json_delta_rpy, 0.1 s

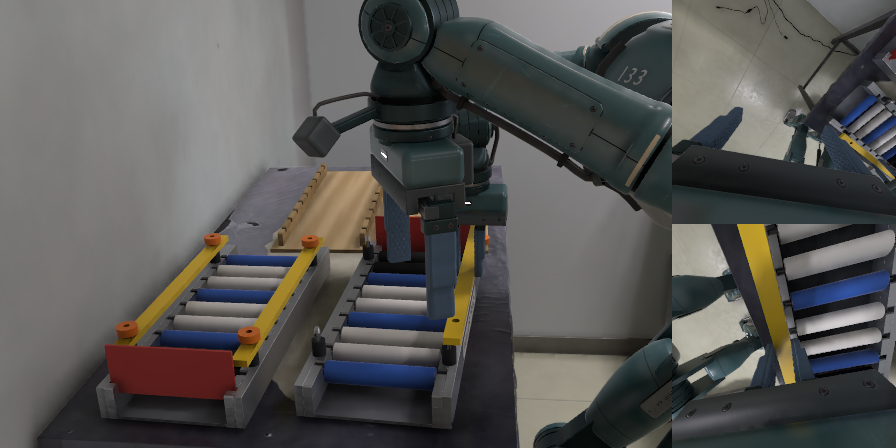R 321 -8 112, -1 -1 -100, 100 -7 -1, 21. L 355 459 310, -1 0 -100, 35 -93 0, 110. Base. Camera 304 1087 590, 17 -92 -35, -98 -16 -6

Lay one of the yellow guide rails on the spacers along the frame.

{"right": {"position": {"x": 1.6, "y": 0.0, "z": -1.1}, "grip": 0.13}}
